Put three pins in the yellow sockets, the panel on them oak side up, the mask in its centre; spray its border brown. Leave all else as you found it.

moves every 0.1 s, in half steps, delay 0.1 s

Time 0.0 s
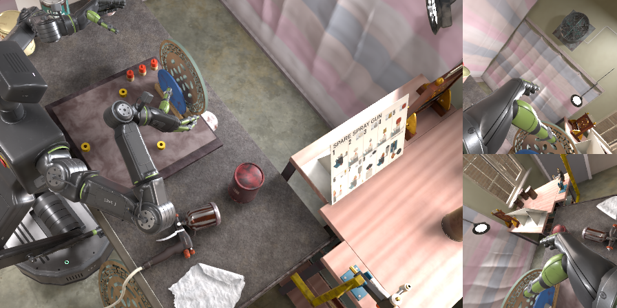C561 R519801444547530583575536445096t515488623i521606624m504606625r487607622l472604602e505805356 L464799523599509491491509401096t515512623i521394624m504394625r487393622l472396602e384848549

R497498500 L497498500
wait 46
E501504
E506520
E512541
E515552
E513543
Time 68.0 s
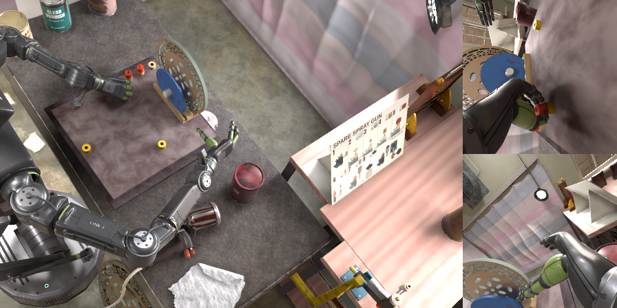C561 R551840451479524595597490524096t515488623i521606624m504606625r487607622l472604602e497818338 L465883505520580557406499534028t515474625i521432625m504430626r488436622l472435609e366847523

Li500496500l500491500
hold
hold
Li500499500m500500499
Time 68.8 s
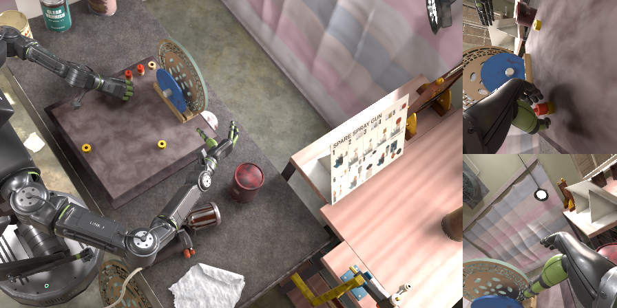C561 R551840451479524595597490524096t515488623i521606624m504606625r487607622l472604602e497818337 L465883505520580557406499534043t515482625i521425625m504424625r487424622l473422610e366847523

L500430503497498500500
L504424511493496502500
L514442531482492504500
L523468550472486504500
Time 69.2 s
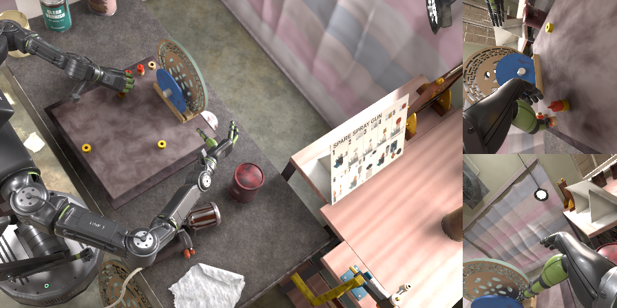C561 R551840451479524595597490524096t515488623i521606624m504606625r487607622l472604602e497818337 L465870506519581555406499533043t515482625i521425625m504424625r488424622l473422610e368840526

L527484558466482505500
L525492556466484505500
L527492558466484505500
L527494558466484505500
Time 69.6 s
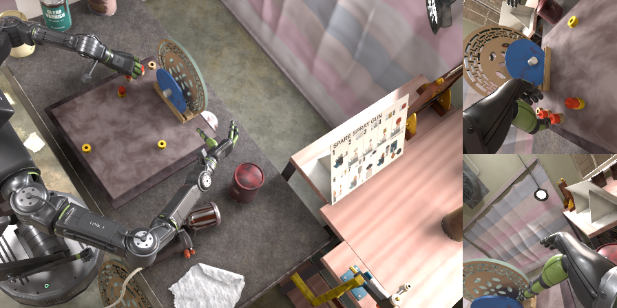C561 R551840451479524595597490524096t515488623i521606624m504606625r487607622l472604602e497818337 L471866517510592537403501522043t515482625i521425625m504424625r488424622l473422609e371837526

L525496556468484503500
L524496558468482503500
L520496553471484506500
L518502543476488505500
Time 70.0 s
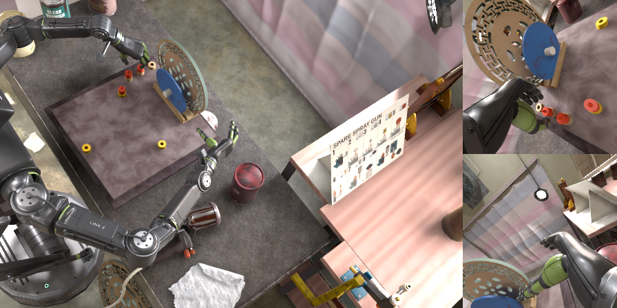C561 R551840451479524595597490524096t515488623i521606624m504606625r487607622l472604602e497818337 L477866528503599514400502510043t515482625i521425625m504424625r488424622l473422609e377835525

L511512528484492501500
L504518515492494501500
L499512504497498500500
hold
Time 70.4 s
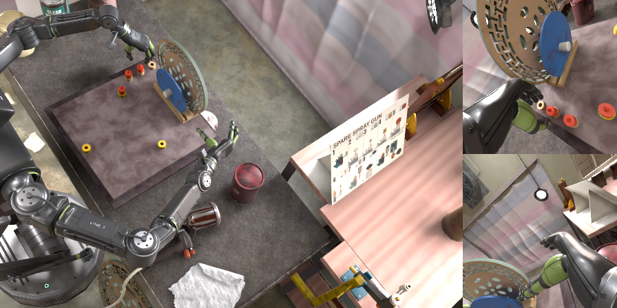C561 R551840451479524595597490524096t515488623i521606624m504606625r487607622l472604602e497818337 L480868534500600500400500503043t515482625i521425625m504424625r488424622l473422609e383835523

hold
L497498500
hold
hold
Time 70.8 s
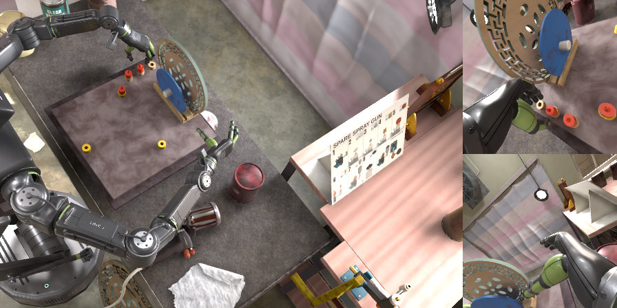C561 R551840451479524595597490524096t515488623i521606624m504606625r487607622l472604602e497818337 L480869534500600500400500503043t515482625i521425625m504424625r488424622l473422609e383835523

hold
hold
hold
hold
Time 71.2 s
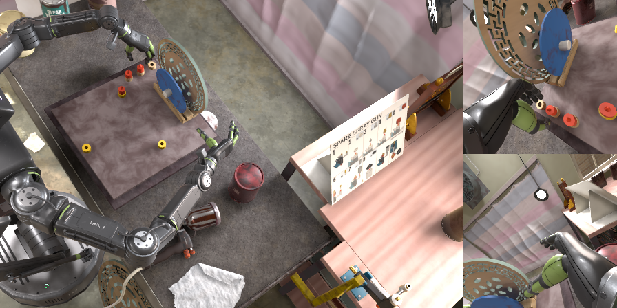C561 R551840451479524595597490524096t515488623i521606624m504606625r487607622l472604602e497818337 L480869535500600500400500503043t515482625i521425625m504424625r488424622l473422609e383835523

hold
hold
hold
hold
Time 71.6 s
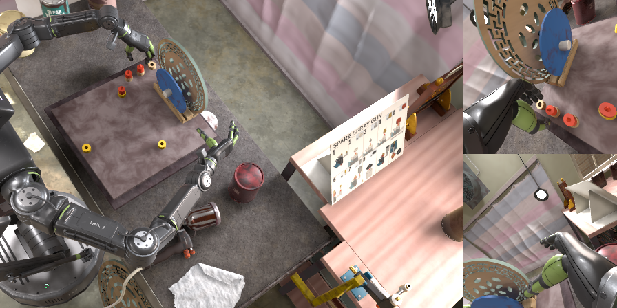C561 R551840451479524595597490524096t515488623i521606624m504606625r487607622l472604602e497818337 L480869535500600500400500503043t515482625i521425625m504424625r488424622l473422609e383835523

hold
hold
hold
hold
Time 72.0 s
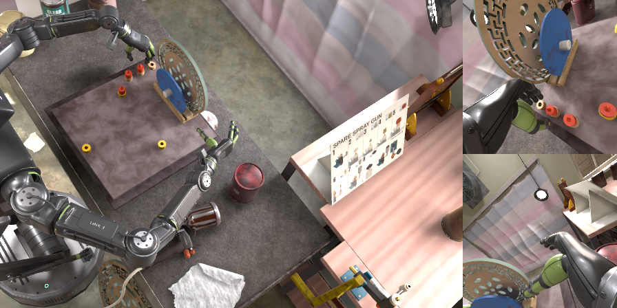C561 R551840451479524595596490524096t515488623i521606624m504606625r487607622l472604602e497818337 L480869535500600500400500503043t515482625i521425625m504424625r488424622l473422609e383835523

hold
hold
hold
hold
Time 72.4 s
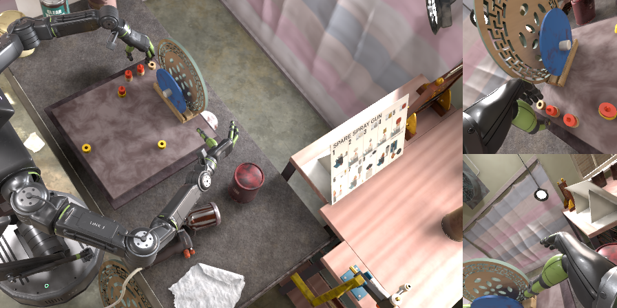C561 R551840451479524595596490524096t515488623i521606624m504606625r487607622l472604602e497818337 L480869535500600500400500503043t515482625i521425625m504424625r488424622l473422609e383835523

hold
hold
hold
hold
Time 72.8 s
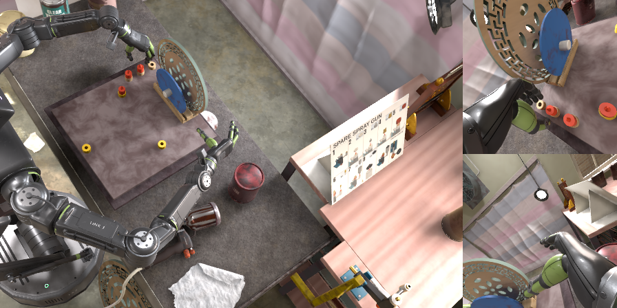C561 R551840451479524595597490524096t515488623i521606624m504606625r487607622l472604602e497818337 L480869535500600500400500503043t515482625i521425625m504424625r488424622l473422609e383835523

hold
hold
hold
hold
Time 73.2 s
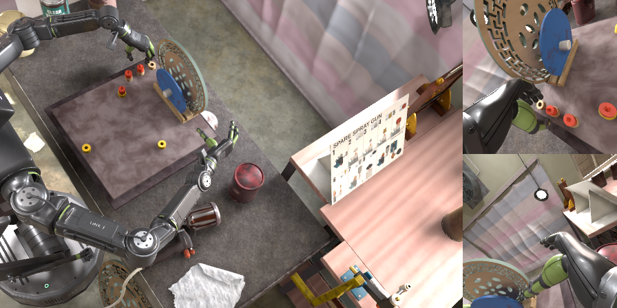C561 R551840451479524595597490524096t515488623i521606624m504606625r487607622l472604602e497818337 L480869535500600500400500503043t515482625i521425625m504424625r488424622l473422609e383835523

hold
hold
hold
L498516499
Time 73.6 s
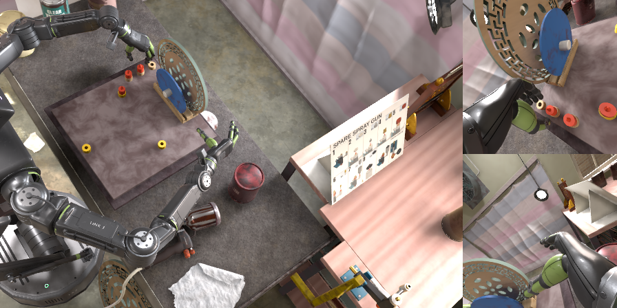C561 R551840451479524595597490524096t515488623i521606624m504606625r487607622l472604602e497818337 L480869535500600500400500503043t515482625i521425625m504424625r488424622l473422609e383835523

L500536500500502500500
L500548500
L498548499t500493500i500506500m500505500r500507500l500505500
L498540499t500487500i500512500m500511500r500512500l500511500e499514494
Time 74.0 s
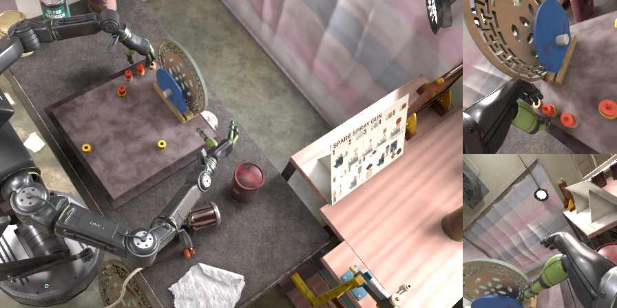C561 R551840451479524595597490524096t515488623i521606624m504606625r487607622l472604602e497818337 L480875535500600500400500504043t515482625i521425625m504424625r488424622l473422609e383838522

L498528499i500511500m500511500r500506499l500511500e500506497
L497514500t500492498i500504499m500502500r500505499l500506500
Lt502482494i499509497m500503498r500505500l500505500
Lt501484495
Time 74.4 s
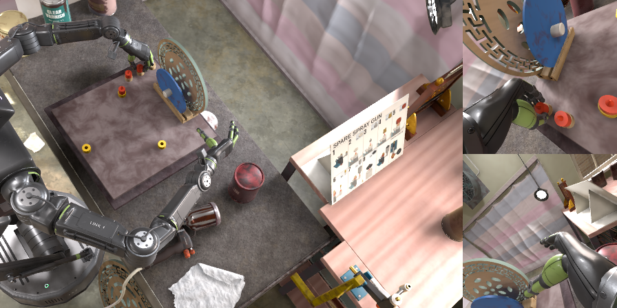C561 R551840451479524595596490524096t515488623i521606624m504606625r487607622l472604602e497818337 L480882534500600500400500504021t515471624i521435625m504434625r487434621l472433610e382840522

Lt502481493i499512496m500506498
Lt502480493i500514496
Lm500507498
Lr500501500
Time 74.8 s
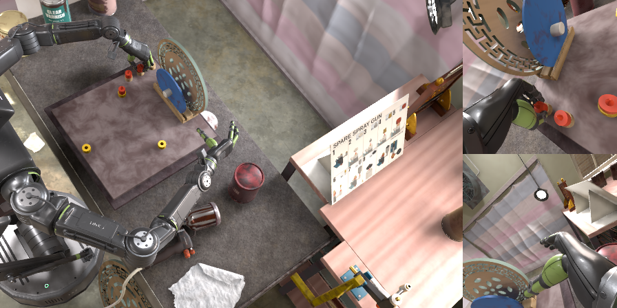C561 R551840451479524595597490524096t515488623i521606624m504606625r487607622l472604602e497818337 L480882535500600500400500504018t515467623i521435625m504434625r488438622l472437610e382840522

Lt502482494i499513496
Lt501484494i499512496m501506498
Lt501485495i499511497m501505499
Lt501486496i499510497
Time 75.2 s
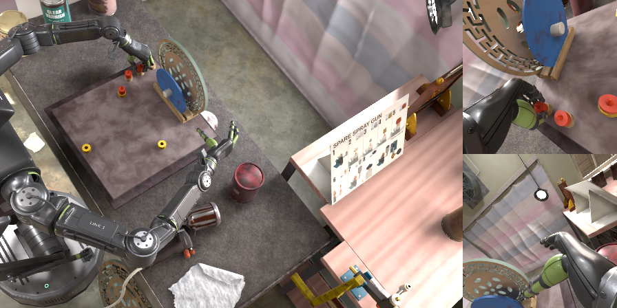C561 R551840451479524595597490524096t515488623i521606624m504606625r487607622l472604602e497818337 L480882535500600500400500504018t515468623i522436625m504434625r488439622l472437610e382840522

Lt501487496
Lt501488496i499509497
Lm500504498
L498488499t501489497i499508498
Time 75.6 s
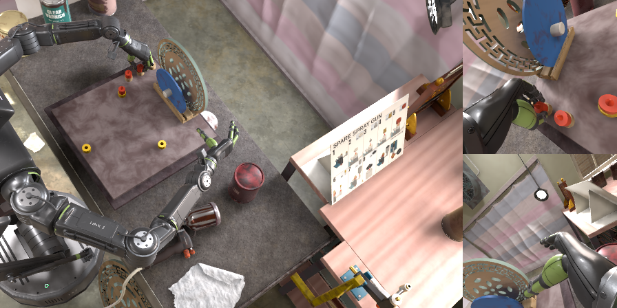C561 R551840451479524595596490524096t515488623i521606624m504606625r487607622l472604602e497818337 L480882535500600500400500504018t515468624i522436625m504434625r488439622l472437610e382840522

L498472499t501488497
L497454500t501487496i499509497
L496444499
L497436488i499510497m500505499r500501500l500501500
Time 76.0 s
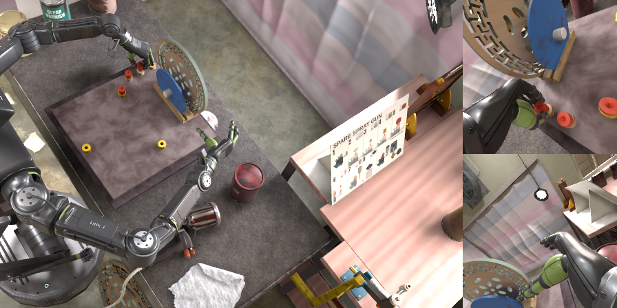C561 R551840451479524595596490524096t515488623i521606624m504606625r487607622l472604602e497818337 L480877535500600500400500504018t515468624i521436625m504434625r488439622l472437610e383838522

L497430470
L494446445t502486496
L492472417
L490494400t501487496
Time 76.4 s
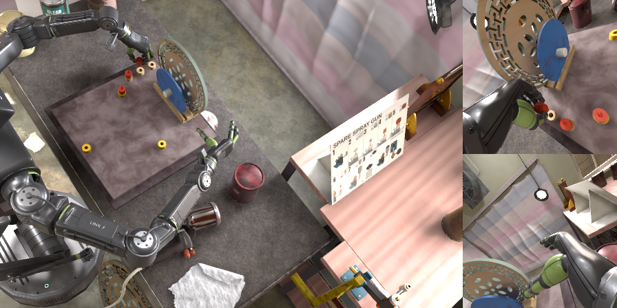C561 R551840451479524595596490524096t515488623i521606624m504606625r487607622l472604602e497818337 L480864528500600500400500504018t515468624i521436625m504434625r488440622l472438610e382834524

L492500394t501488497i499509498
L500500397
L510502397500502500500t501489497e530504487
L522504401t501490497i500508498
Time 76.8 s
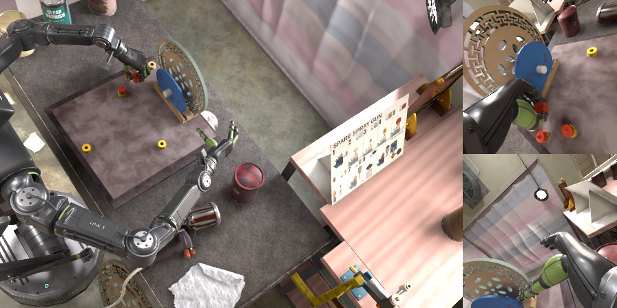C561 R551840451479524595596490524096t515488623i521606624m504606625r487607622l472604602e497818337 L479864507500600500400500504018t515469624i521436625m504435625r488440622l472438610e383837523

L536502405498504499500t500491497i500506498m501503498
L547502408498506499500t500492498m501503499
L550502410500506500500t500493498
L550504413500504500500t501491497m500503499
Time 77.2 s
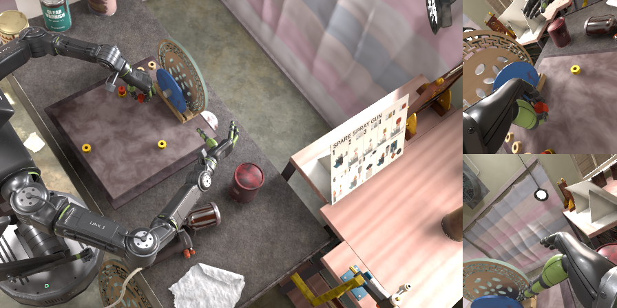C561 R551840451479524595597490524096t515488623i521606624m504606625r487607622l472604602e497818337 L486865486500600500400500507019t515469624i521436625m504435625r488440622l472438610e394838517

L552504414500504500500t501490497i499506498
L550504413500504500500t501489497
L550502413498504499500t501488497i500508498m500504499
L545512424500504497500t501487497e552494447
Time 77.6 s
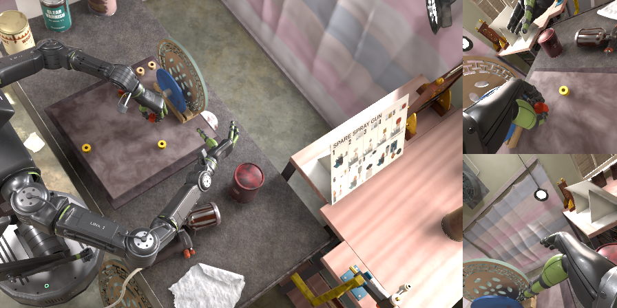C561 R551840451479524595597490524096t515488623i521606624m504606625r487607622l472604602e497818337 L498866467499600500400499510019t515469624i521436625m504435625r488440622l472438610e409838506

L534526441501504498500m500505498
L519532464i499509497l500501500
L506532485t501489497i499508498
L500522497t501491497i499507498m501504499
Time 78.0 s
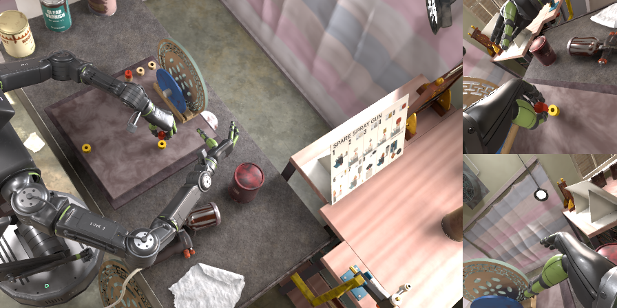C561 R551840450479524595597490524096t515488623i521606624m504606625r487607622l472604602e497818337 L506871454499600500401499512018t515469624i521436625m504435625r488440622l472438610e418838497

L497508500
Lt500492498i499506498
hold
Lt500491498
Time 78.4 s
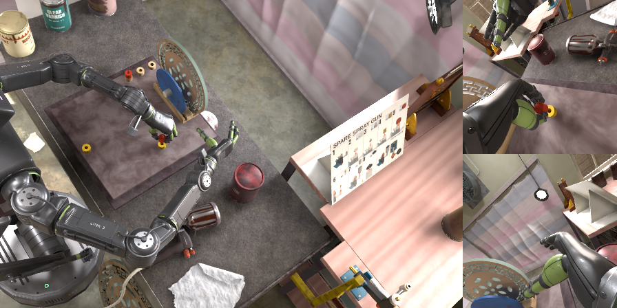C561 R551840451478524595596490524096t515488623i521606624m504606625r487607622l472604602e497818337 L506875453500600500401500512019t515469624i521436625m504435625r488440622l472439610e417840496

Li500506499m500503499
hold
hold
Lt501492498i500505499
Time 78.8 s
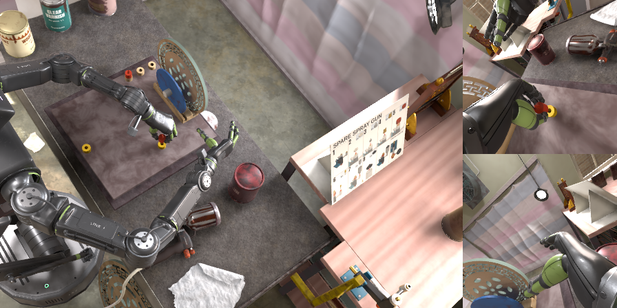C561 R551840451479524595597490524096t515488623i521606624m504606625r487607622l472604602e497818337 L506875453500600500401500512019t515470624i521436625m504435625r488440622l472439610e417840496

L497500500t501493498
L497510500t501494499i499504499
L500518500m500502499
L500520500t500495499
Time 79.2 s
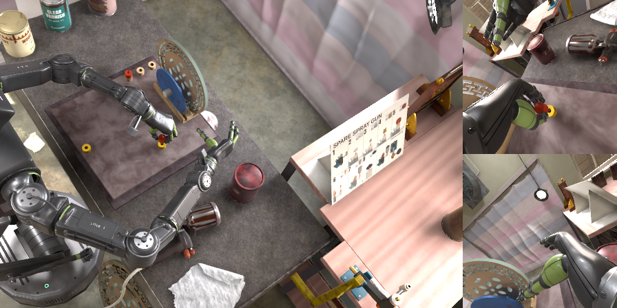C561 R551840450479524595597490524096t515488623i521606624m504606625r487607622l472604602e497818337 L506876453500600500401500512019t515470624i521436626m504435625r488440622l472439610e417840496

L498514499i500503499
L496510499t500495499
L496508502500500500500m500501500
Lt500493498i500504499
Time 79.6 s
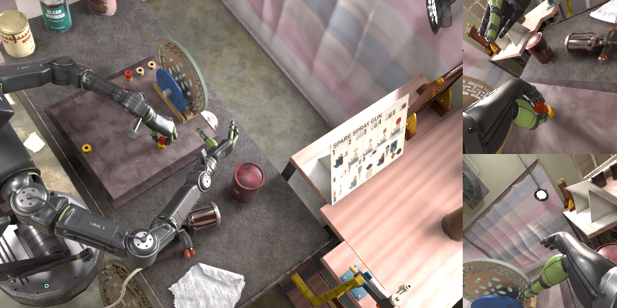C561 R551839450479524595596490524096t515488623i521606624m504606625r487607622l472604602e497818337 L507878453500600500401500512019t515470625i521436625m504435624r488440622l472439610e417842495

hold
hold
Lt500492498m501503499
L493496502i499505498
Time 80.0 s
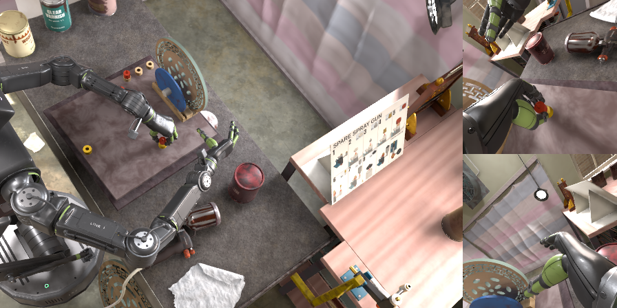C561 R551840451479524595597490524096t515488623i521606624m504606625r487607622l472604602e497818338 L507879453500600500401500513019t515470624i521436625m504435625r488440622l472439610e417842495

L493486502t500491498i499506498
L496478502
L497474500t501490497
L498480499
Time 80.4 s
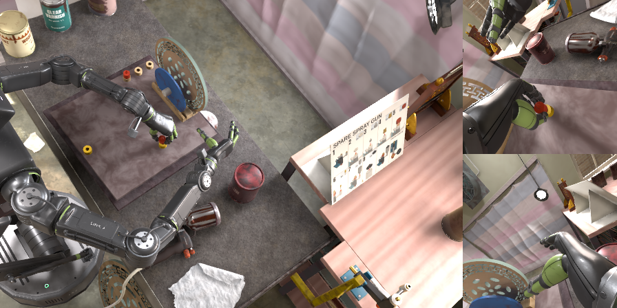C561 R551840451478524595597490524096t515488623i521606624m504606625r487607622l472604602e497818337 L507877453500600500401500512019t515470624i521436625m504435625r488440622l472439610e417841496

L498488499
Lm500504499
Lt501489497i500507498
Lt501488497
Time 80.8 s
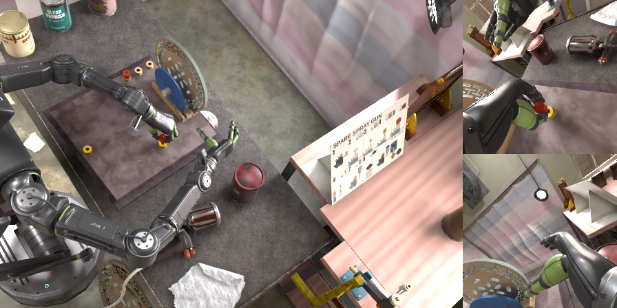C561 R551840450479524595597490524096t515488623i521606624m504606625r487607622l472604602e497818337 L507874453500600500401500512019t515469624i521436625m504435625r488440622l472439610e418840496

hold
Lt501489497
hold
hold
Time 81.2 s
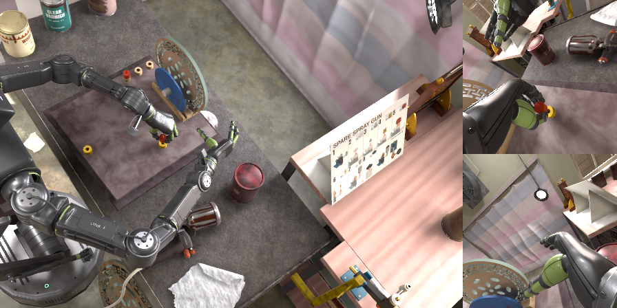C561 R551840451479524595597490524096t515488623i521606624m504606625r487607622l472604602e497818337 L507874453500600500401500512019t515469624i522436625m504435625r488440622l472439610e418840496

L496500502496500499500t501490497
L498502503493500500500t501491498i499506499
L496502505491500498500
L498500503491500498500
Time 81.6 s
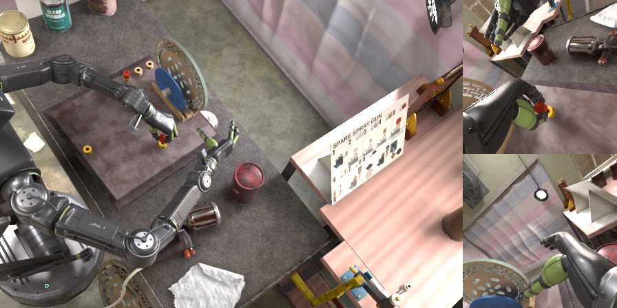C561 R551840450479524595597490524096t515488623i521606624m504606625r487607622l472604602e497818337 L507875453500600498401500512019t515469624i521436625m504435625r488440622l472439610e417841496

L498500503491500498500t501491498
L498502503491500498500t501493498i500505499
L496504502491500498500i500504499m500503499
L498504503491500498500t500494499
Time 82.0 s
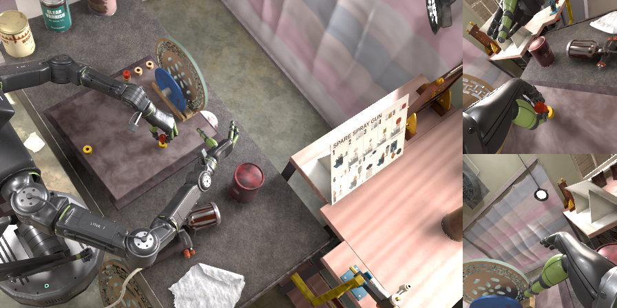C561 R551840451478524595596490524096t515488623i521606624m504606625r487607622l472604602e497818337 L507876454501600491401502512019t515470624i521436626m504435625r488440622l472439610e415842497

L498504503492500497500t500495499
L498506503492500497500i499503499m500502499
L496510502
L497512500t500495499
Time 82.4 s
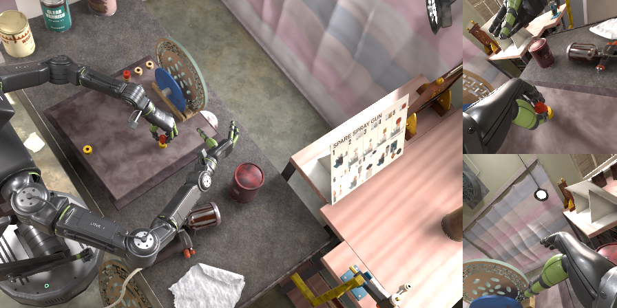C561 R551840451479524595596490524096t515488623i521606624m504606625r487607622l472604602e497818337 L507877454503599485401504512019t515470625i521436626m504435625r488440622l472439610e414845498

L497508500
hold
hold
L496498499
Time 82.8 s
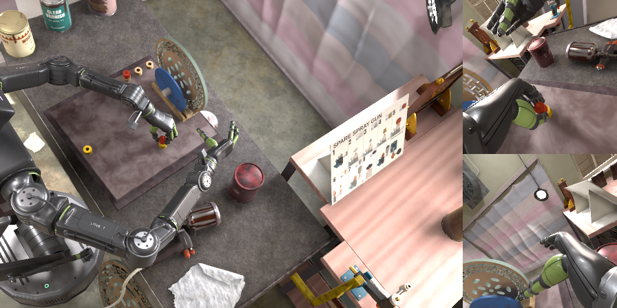C561 R551840450479524595597490524096t515488623i521606624m504606625r487607622l472604602e497818337 L507879454503599485401505512020t515470625i521436625m504435625r488440622l472439610e413846498

hold
L497498500
hold
hold
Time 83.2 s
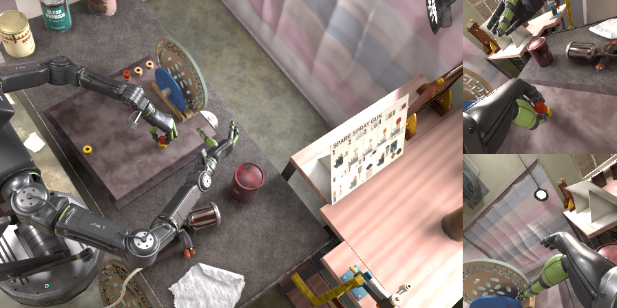C561 R551840450479524595597490524096t515488623i521606624m504606625r487607622l472604602e497818337 L507879454503599485401505512020t515470625i521436625m504435625r488440622l472439610e413846498

hold
hold
hold
hold
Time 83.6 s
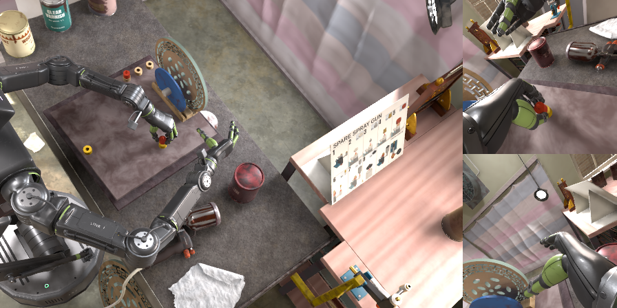C561 R551840451479524595597490524096t515488623i521606624m504606625r487607622l472604602e497818337 L507879454503599485401505512020t515470625i521436625m504435625r488440622l472439610e413846498

hold
hold
hold
hold
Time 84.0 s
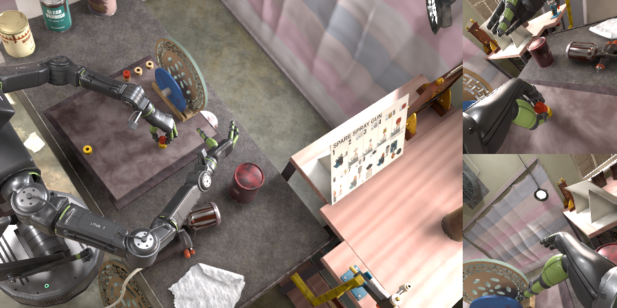C561 R551840451479524595597490524096t515488623i521606624m504606625r487607622l472604602e497818337 L507879454503599485401505512020t515470625i521436625m504435625r488440622l472439610e413846498

hold
hold
hold
hold
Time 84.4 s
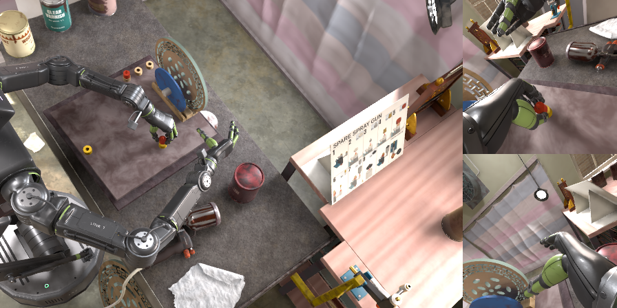C561 R551840451479524595597490524096t515488623i521606624m504606625r487607622l472604602e497818337 L507879454503599485401505512020t515470625i521436625m504435625r488440622l472439610e413846498

hold
hold
hold
hold
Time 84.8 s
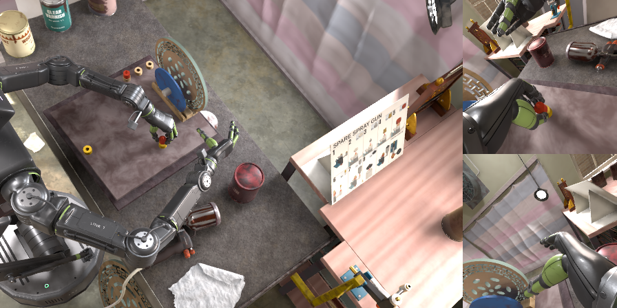C561 R551840451479524595597490524096t515488623i521606624m504606625r487607622l472604602e497818337 L507879454503599485401505512020t515470625i521436625m504435625r488440622l472439610e413846498

hold
hold
hold
hold
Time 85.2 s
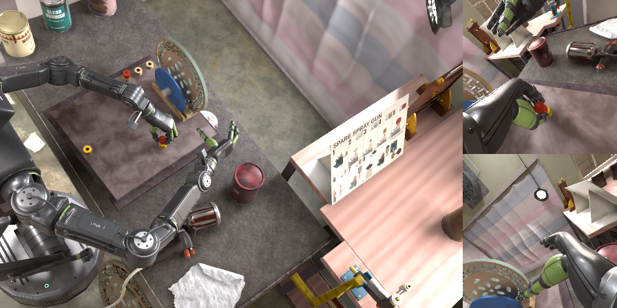C561 R551840451479524595597490524096t515488623i521606624m504606625r487607622l472604602e497818337 L507879454503599485401505512020t515470625i521436625m504435625r488440622l472439610e413846498

hold
hold
hold
hold
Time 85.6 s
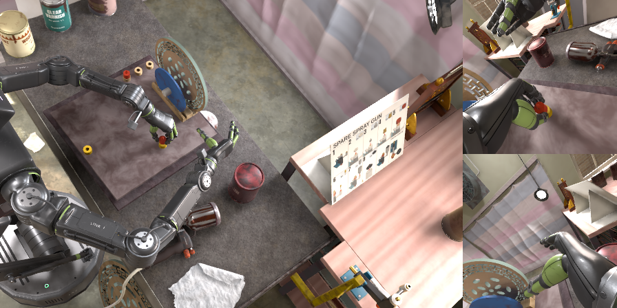C561 R551840451479524595597490524096t515488623i521606624m504606625r487607622l472604602e497818337 L507879454503599485401505512020t515470625i521436625m504435625r488440622l472439610e413846498

hold
hold
hold
hold
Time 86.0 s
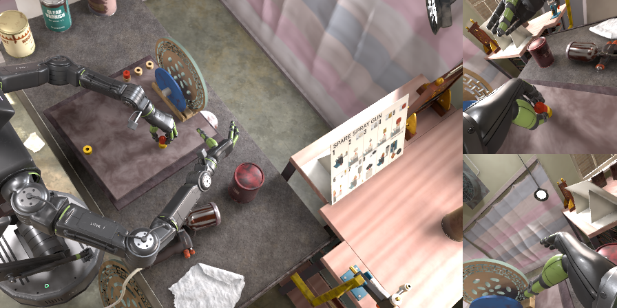C561 R551840451479524595597490524096t515488623i521606624m504606625r487607622l472604602e497818337 L507879454503599485401505512020t515470625i521436625m504435625r488440622l472439610e413846498

hold
hold
hold
hold
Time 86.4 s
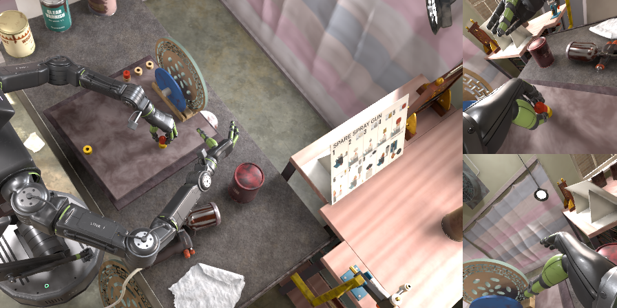C561 R551840451479524595597490524096t515488623i521606624m504606625r487607622l472604602e497818337 L507879454503599485401505512020t515470625i521436625m504435625r488440622l472439610e413846498

L497504500
L497510500
L497512500
L497508500t500496499i500502499m500501500
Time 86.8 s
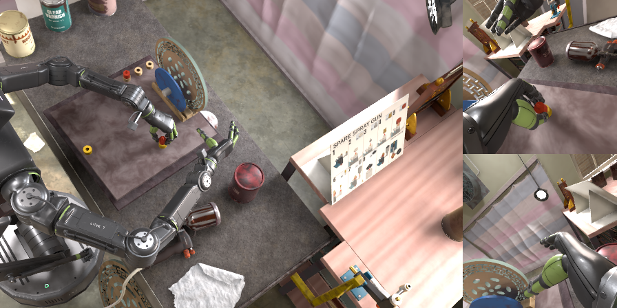C561 R551840450479524595597490524096t515488623i521606624m504606625r487607622l472604602e497818337 L507881454503599485401505512020t515470625i521436625m504435625r488440622l472439610e413847497

L496504499t500499500i500501500
Lt500501500i500499500m500499500r500499500l500499500
Lt500504500i500497500m500497500r500496500l500496500
Lt500506500i500495500m500495500r500494500l500494500
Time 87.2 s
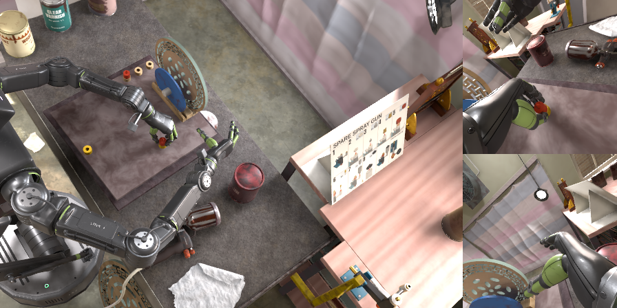C561 R551840451479524595597490524096t515488623i521606624m504606625r487607622l472604602e497818337 L507882454503599485401505512021t515471625i521435626m504434625r488440622l472438610e413847497

Lt500511500i500489500m500489500r500487500l500485500
Lt500508500i500492500m500492500r500488500
Lm500497500
hold
